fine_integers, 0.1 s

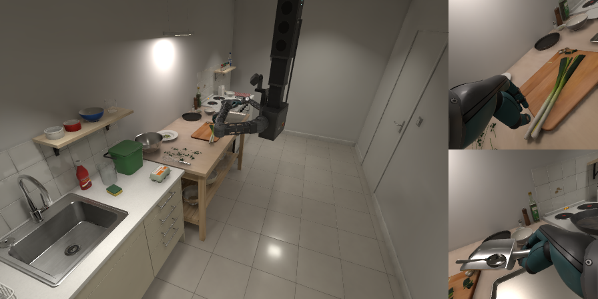R 683 -489 155, 35 70 -62, 93 -36 10, 0, tips 16 47 121, 21 53 126, 6 45 123, -11 53 119. L 500 134 209, 1 1 -100, -100 3 -1, 12, tips 15 -33 124, 21 -61 126, 4 -60 125, -13 -61 121. Base. Camera -563 1888 1088, 42 -76 -50, -86 -51 4
68272,-48949,15466,-20361,-14656,-10727,0,1618,4666,12125,2150,5255,12584,597,4478,12320,-1149,5337,11938,50039,13444,20920,-21854,22412,-37,1238,1473,-3320,12424,2142,-6068,12558,360,-6049,12514,-1263,-6089,12105,0,0,0

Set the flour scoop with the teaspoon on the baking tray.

68332,-48843,15484,-20364,-14640,-10740,0,1219,7457,10426,1904,3117,11562,483,3762,11883,-1148,5331,11935,50093,13543,20955,-21848,22409,-52,1277,1471,-3333,12421,2143,-6115,12490,359,-6052,12521,-1262,-6031,12104,496,-2535,-207
